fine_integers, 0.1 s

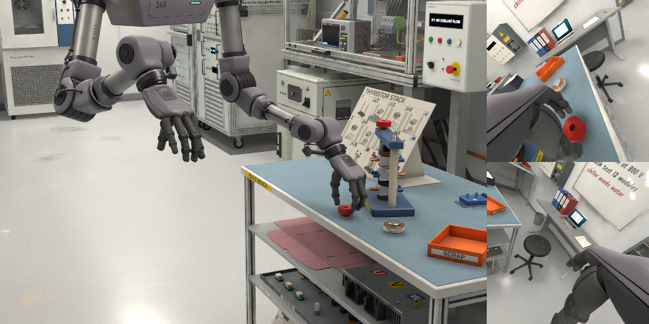R 502 -367 313, 0 0 -100, 100 0 0, 96, tips 15 -12 123, 26 105 124, 5 106 125, -16 106 122, -40 102 103. L 466 266 36, 0 0 -100, -99 10 0, 53, tips 15 -13 124, 24 -81 126, 5 -81 126, -11 -40 65, -27 -38 59. Base. Camera 1616 -1283 657, -69 68 -25, 71 71 -1
50242,-36745,31343,-22210,-22218,5,9600,1500,-1204,12306,2592,10542,12444,500,10633,12532,-1610,10618,12174,-3972,10202,10319,46642,26564,3575,21035,-23333,62,5335,1482,-1275,12428,2356,-8082,12562,500,-8138,12556,-1133,-4025,6540,-2708,-3777,5925,0,0,0

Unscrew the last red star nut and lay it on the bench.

50238,-36737,31339,-22213,-22219,14,9600,1499,-1201,12307,2592,10539,12445,500,10631,12533,-1610,10615,12175,-3972,10200,10320,46119,27185,7616,21030,-23325,48,5343,1474,-1246,12430,2366,-8032,12564,500,-8156,12557,-1142,-4026,6586,-2735,-3771,5937,-4,-11,-2
